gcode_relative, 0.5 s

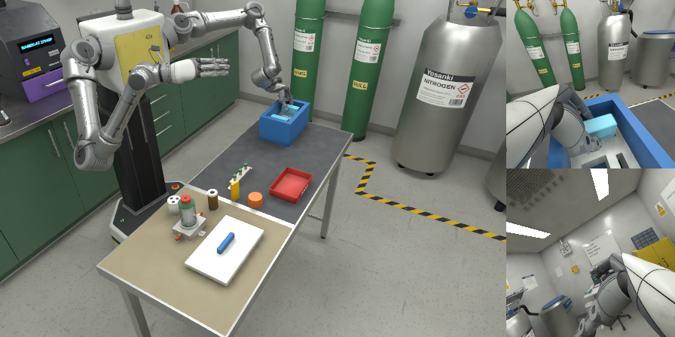R 566 -14 500, 24 94 -25, 90 -12 41, 104, tips 9 -10 133, 25 112 135, 7 113 135, -11 113 131. L 500 552 113, 48 9 -87, 20 -98 1, 21, tips 14 -23 134, 17 -72 136, 7 -48 68, -11 -47 60. Base. Camera 1392 -815 937, -51 62 -60, 77 64 0

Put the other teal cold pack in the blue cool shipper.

T1 G91 G1 X4.5 Y-29.2 Z-5.1 A-2.9 B2.3 C-3.2 S103.7
T2 G91 G1 X0.3 Y-1.3 Z26.7 A0.0 B0.0 C0.0 S32.4
T2 M100 (thumb) -0.1 3.5 0.0
T2 M100 (index) 0.0 -13.7 -0.9
T2 M100 (middle) -0.5 0.9 8.4
T2 M100 (ring) 0.1 2.4 7.9
